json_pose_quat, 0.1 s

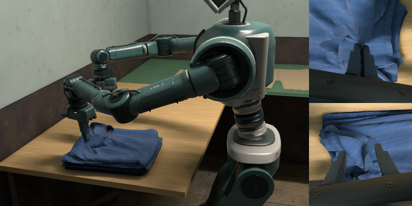R 540 -115 959, -7 15 -99, -98 -17 5, 49. L 560 42 904, -9 -8 -99, 91 -42 -5, 3. Base. Camera -12 1281 1489, 22 -92 -33, -97 -23 -3
{"right": {"position": [0.540, -0.115, 0.959], "rotation": [0.033, -0.762, 0.642, 0.076], "gripper": 0.049}, "left": {"position": [0.560, 0.042, 0.904], "rotation": [0.008, 0.841, 0.538, -0.058], "gripper": 0.003}, "base": [0.000, 0.000, 0.000]}

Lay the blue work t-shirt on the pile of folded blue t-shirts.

{"left": {"position": [0.563, 0.047, 0.906], "rotation": [0.007, 0.807, 0.588, -0.055], "gripper": 0.000}}
